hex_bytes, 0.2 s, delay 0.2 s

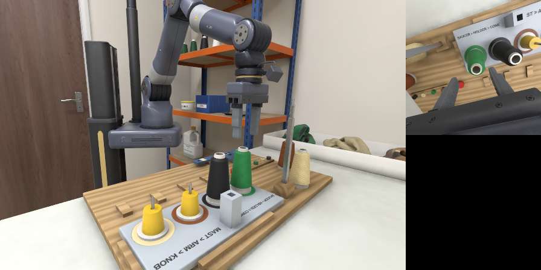R 111 94 492, 0 100 0, -76 0 -65, 60. Base. Camera 284, 0 21 98, 100 -2 0

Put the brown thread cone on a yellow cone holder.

7AB55283A800800800746800800800
